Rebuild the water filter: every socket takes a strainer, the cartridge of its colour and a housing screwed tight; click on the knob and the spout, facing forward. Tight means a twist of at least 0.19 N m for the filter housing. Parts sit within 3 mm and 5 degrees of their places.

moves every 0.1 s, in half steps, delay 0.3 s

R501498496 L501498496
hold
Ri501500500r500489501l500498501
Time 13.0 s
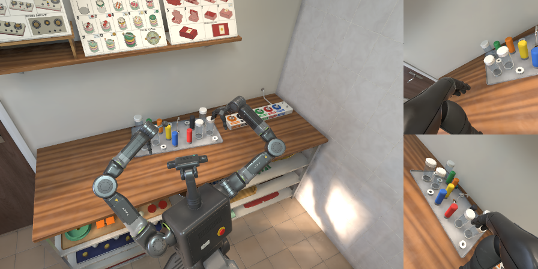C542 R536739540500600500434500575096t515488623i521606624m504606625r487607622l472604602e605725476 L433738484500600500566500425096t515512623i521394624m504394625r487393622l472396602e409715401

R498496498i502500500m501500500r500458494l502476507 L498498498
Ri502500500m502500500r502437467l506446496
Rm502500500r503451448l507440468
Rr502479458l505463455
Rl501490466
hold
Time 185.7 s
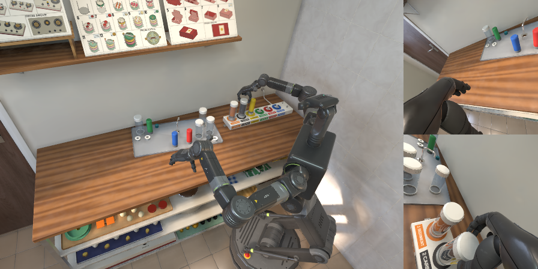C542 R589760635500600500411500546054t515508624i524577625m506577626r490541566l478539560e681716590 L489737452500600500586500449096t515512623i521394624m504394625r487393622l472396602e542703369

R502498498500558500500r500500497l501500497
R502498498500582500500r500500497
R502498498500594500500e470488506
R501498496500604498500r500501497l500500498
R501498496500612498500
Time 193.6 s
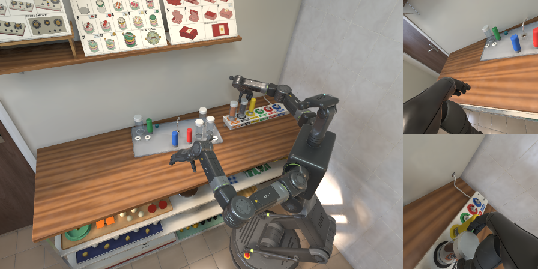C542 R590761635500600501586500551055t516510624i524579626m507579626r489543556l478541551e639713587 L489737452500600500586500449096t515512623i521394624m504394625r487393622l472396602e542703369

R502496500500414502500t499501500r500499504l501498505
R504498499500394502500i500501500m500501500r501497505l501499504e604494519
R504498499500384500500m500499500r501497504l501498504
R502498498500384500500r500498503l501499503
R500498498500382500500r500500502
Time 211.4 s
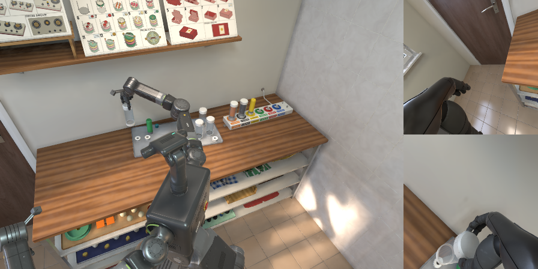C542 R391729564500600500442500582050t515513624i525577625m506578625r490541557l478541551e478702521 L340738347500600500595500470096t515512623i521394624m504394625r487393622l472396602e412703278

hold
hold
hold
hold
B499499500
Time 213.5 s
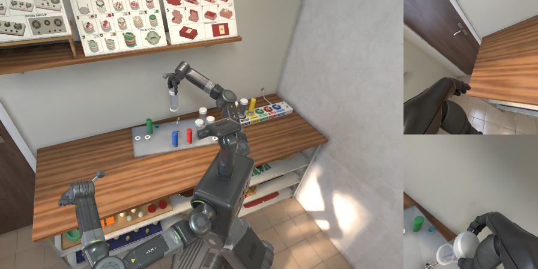C542 R463717591499600500450500587050t515513624i523577625m506578625r490543556l478542551e541698540 L380736392500600500589500455096t515512623i521394624m504394625r487393622l472396602e438703312

B465451471
B464450471
B467453472
B472460475
B477468480
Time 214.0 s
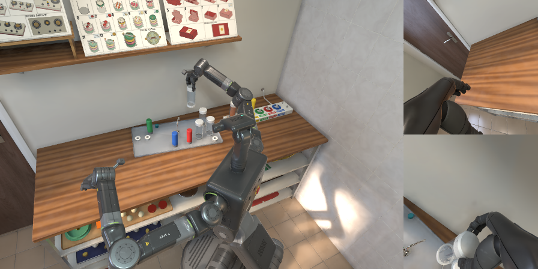C542 R497718607500600500457500590050t516513624i523577625m506578625r490543556l478542551e572698549 L399737414500600500585500448096t515512623i521394624m504394625r487393622l472396602e451703330

Rt501530494i499484497 B485479487
B493490494
B496491495
B492482491
B486468483
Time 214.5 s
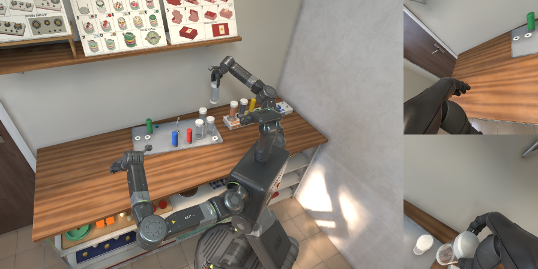C542 R534718619500600500464500593050t516513624i523577625m506578625r490543556l478542551e603698556 L421737436500600500581500441096t515512623i521394624m504394625r487393622l472396602e466703347

B480457477
B475448472
B473445471
B474446471
B476451474
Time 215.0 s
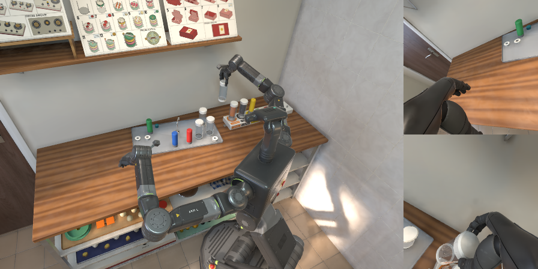C542 R547717624501600500468500595050t515513624i524577625m506578625r490543556l478542551e622698561 L428739445501600500579499438096t515512623i521394624m504394625r487393622l472396602e474703359

B480459477
B486470483
B493483491
hold
hold
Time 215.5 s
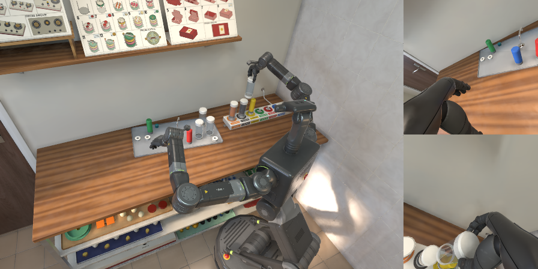C542 R601718642500600500478500598050t515513624i524577625m506578625r490543556l478542551e661698569 L462737476500600499571500430096t515512623i521394624m504394625r487393622l472396602e494703382

hold
hold
hold
hold
hold
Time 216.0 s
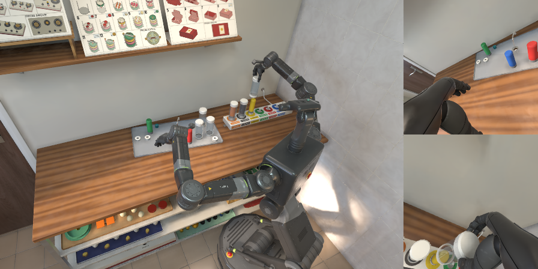C542 R606717643500600500480500598050t515513624i524577625m506578625r490543556l478542551e667698570 L465738480501600500570499429096t515512623i521394624m504394625r487393622l472396602e498703386

Rt500530494m501486497
hold
hold
hold
R509508498
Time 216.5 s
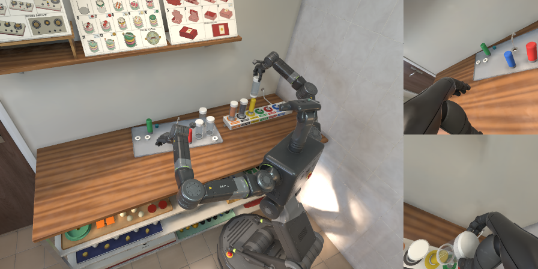C542 R608718644500600500480500598050t515513624i524577625m506578625r490543556l478542551e667698570 L467737480500600500570500429096t515512623i521394624m504394625r487393622l472396602e498703386

R515518499t504530494m499485496
R516524500
R511520498
R505512497
hold
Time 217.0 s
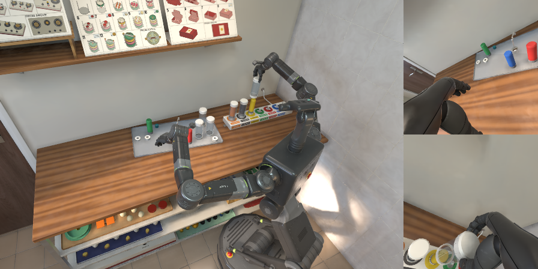C542 R608719644500600500480500598050t513513624i524577625m507578625r490543556l478542551e668699570 L466737480500600500570500429096t515512623i521394624m504394625r487393622l472396602e498703386

R502496498500502500500
hold
hold
R498506498502500498500
R497516497505498497500
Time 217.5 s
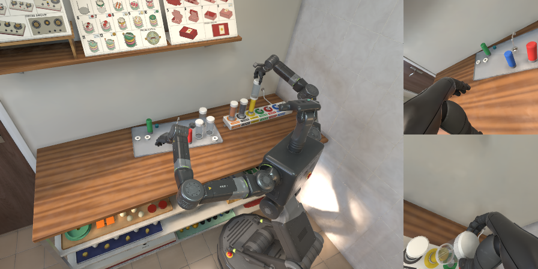C542 R610723644500600500480500598050t514513624i524577625m506578625r490543556l478542551e670701570 L466737480500600500570500429096t515512623i521394624m504394625r487393622l472396602e498703386

R497528497503496497500
R499534496500492498500t504530494
R501536496500478498500
R503534497502462500500
R502538498500444500500
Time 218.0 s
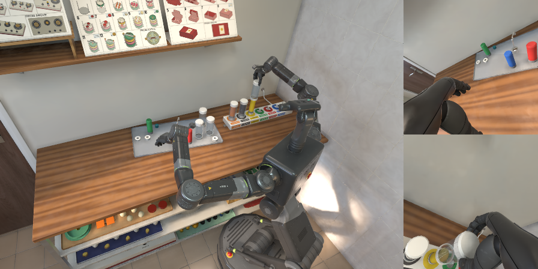C542 R609726644502600502480499598050t514513624i524577625m506578625r490543556l478542551e671702570 L466737480500600500570500429096t515512623i521394624m504394625r487393622l472396602e498703386

R503544497500432502500
R500550498500428502500
R502552498500426502500e504524501
R502550498500426500500e491518504
R501548496502426500500
